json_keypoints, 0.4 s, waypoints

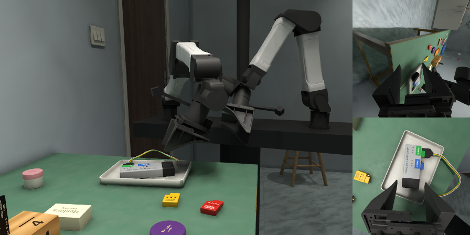R 503 -84 92, 22 -37 -90, -84 -54 2, 70. L 310 100 88, 80 3 -60, 58 26 78, 55. Camera 1193 294 293, -88 -44 -16, -44 90 -3
{"right": {"points": [477.0, -39.6, 200.1, 541.0, -59.9, 91.1, 465.5, -108.0, 92.5]}, "left": {"points": [214.9, 95.6, 160.3, 332.1, 109.3, 116.9, 288.8, 90.0, 58.7]}}

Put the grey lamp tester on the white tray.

{"right": {"points": [477.8, -39.2, 215.9, 541.3, -59.9, 106.6, 465.7, -107.9, 108.5]}, "left": {"points": [215.0, 94.0, 160.3, 332.0, 108.4, 116.6, 288.7, 89.0, 58.6]}}
